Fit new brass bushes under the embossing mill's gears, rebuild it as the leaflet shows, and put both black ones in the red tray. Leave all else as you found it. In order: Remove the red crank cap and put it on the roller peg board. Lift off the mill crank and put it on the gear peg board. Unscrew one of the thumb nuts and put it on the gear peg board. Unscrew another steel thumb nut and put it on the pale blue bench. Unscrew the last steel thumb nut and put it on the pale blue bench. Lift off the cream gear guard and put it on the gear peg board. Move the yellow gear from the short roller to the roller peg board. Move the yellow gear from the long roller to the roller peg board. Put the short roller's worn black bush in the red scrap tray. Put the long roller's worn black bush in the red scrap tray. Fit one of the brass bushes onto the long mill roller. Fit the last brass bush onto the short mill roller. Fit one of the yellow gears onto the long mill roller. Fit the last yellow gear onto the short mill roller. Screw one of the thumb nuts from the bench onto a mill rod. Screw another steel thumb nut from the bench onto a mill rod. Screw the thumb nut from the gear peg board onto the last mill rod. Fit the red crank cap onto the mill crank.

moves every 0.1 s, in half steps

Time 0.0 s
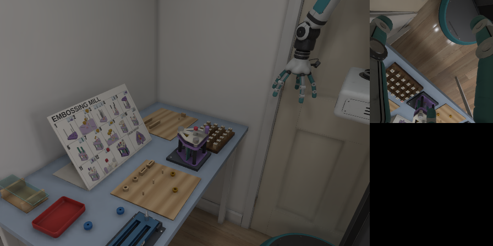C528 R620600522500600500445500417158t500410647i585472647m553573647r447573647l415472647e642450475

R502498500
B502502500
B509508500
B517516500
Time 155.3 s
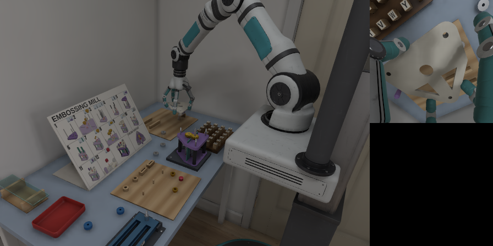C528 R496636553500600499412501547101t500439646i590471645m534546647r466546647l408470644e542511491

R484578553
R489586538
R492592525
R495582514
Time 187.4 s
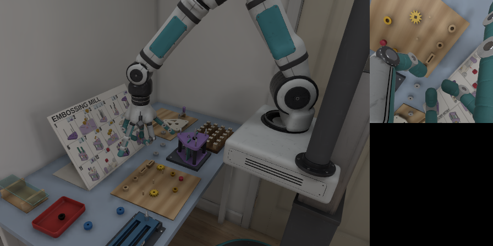C528 R468628454499600500430500571030t500477633i605466636m513519633r487518633l387464629e536492442

R594492578501482498500
R594492580501482498500
R592494580500482500500
R594496578500484500500
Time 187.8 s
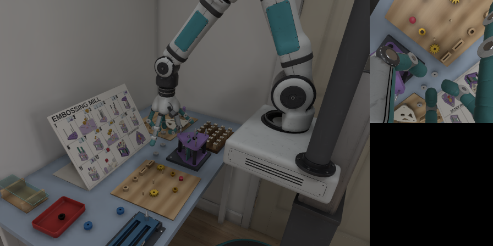C528 R485627469499600499422500563030t500477633i605466636m513519633r487518633l387464629e548486447

R594498578501484498500
R594502580501484498500
R592510578502486500500
R581522570502488500500
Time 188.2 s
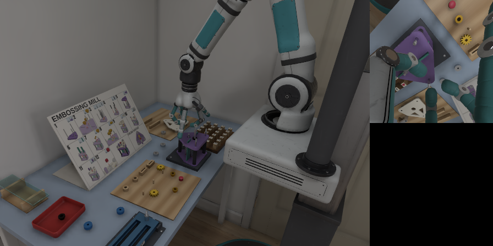C528 R508628487499600499415500552030t500477633i605466636m513519633r487518633l387464629e557484451

R568532559501490498500
R542534537501494498500i505499496
R521530517
R508516506
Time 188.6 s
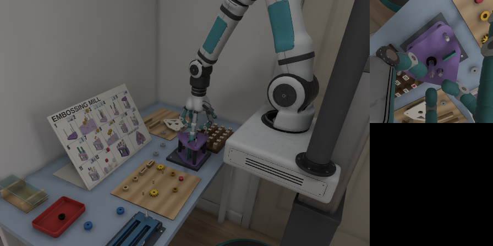C528 R516634494500600499413500548030t500477633i608465634m513519633r487518633l387464629e556486457

R502504501i504499496
Ri503499496
Ri503499497
hold
hold
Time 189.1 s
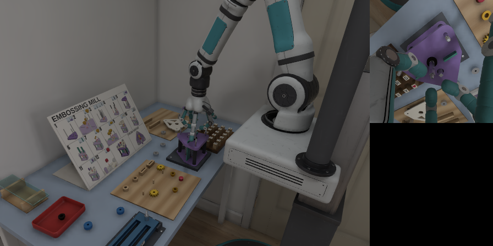C528 R516635494500600500413500549030t500477633i610465632m513519633r487518633l387464629e556486458

R500500500
Ri504499496
hold
R502500500
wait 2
